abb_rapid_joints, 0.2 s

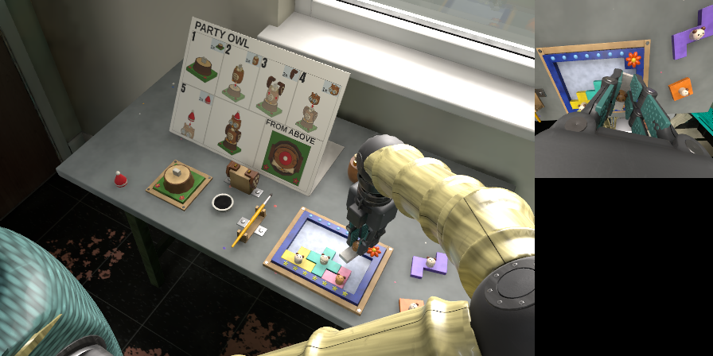R joints 157 43 13 122 -59 -56 58, 607 -351 870, 0 0 -100, -35 -94 0, 16. Torso joints 471. Base. Camera 33 -471 1709, 56 33 -76, 51 -86 0
MoveAbsJ [157.0,43.2,12.8,122.1,-58.6,-55.6,58.1], vmax, fine, tool0;
g_MoveTo 16.2;
Set_torso [470.8];
Set_base [0.0,0.0,0.0];

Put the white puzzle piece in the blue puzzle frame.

MoveAbsJ [159.1,47.7,11.5,125.2,-63.0,-57.3,45.2], vmax, fine, tool0;
g_MoveTo 0.0;
